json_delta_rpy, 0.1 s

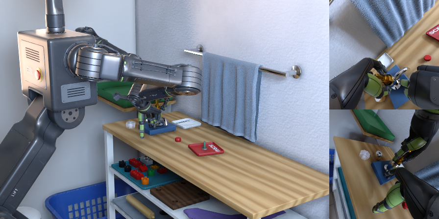R 399 10 33, 8 5 -100, 84 53 9, 92, tips 15 -7 124, 24 101 125, 6 100 125, -10 40 66, -22 39 60. L 488 66 101, 0 1 -100, -98 21 0, 39, tips 15 -20 124, 24 -74 125, 6 -74 125, -10 -40 66, -22 -39 60. Base. Camera -692 -1605 681, 57 78 -28, 81 -59 0

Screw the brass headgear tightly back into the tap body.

{"right": {"grip": 0.81}, "left": {"position": {"x": 0.4, "y": -0.6, "z": -0.5}, "rotation": {"roll": -0.2, "pitch": -0.3, "yaw": 11.4}, "grip": 0.41}}
